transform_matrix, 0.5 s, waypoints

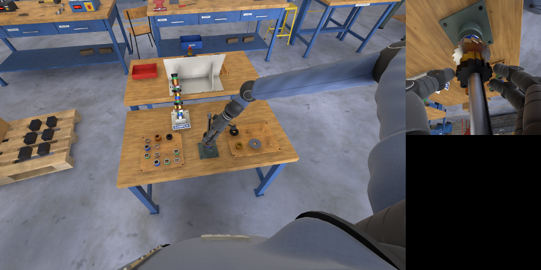R 712 -159 148, 11 46 -88, -90 43 11, 64, tips 0 -45 173, 15 43 173, -15 40 173. Base. Head -11 52. Camera 131 -21 930, 60 -11 -79, -18 -98 0
matrix: -0.427 -0.897 0.112 0.712 -0.776 0.427 0.464 -0.159 -0.464 0.111 -0.879 0.148; gripper: 0.064; thumb: 0.000 -0.045 0.173; index: 0.015 0.043 0.173; middle: -0.015 0.040 0.173
base: 0.000 0.000 0.000
head: -0.185 0.913

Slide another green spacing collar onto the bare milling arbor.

matrix: -0.421 -0.900 0.113 0.704 -0.780 0.423 0.462 -0.173 -0.463 0.106 -0.880 0.158; gripper: 0.069; thumb: 0.000 -0.046 0.174; index: 0.015 0.043 0.174; middle: -0.015 0.043 0.173
base: 0.000 0.000 -0.001
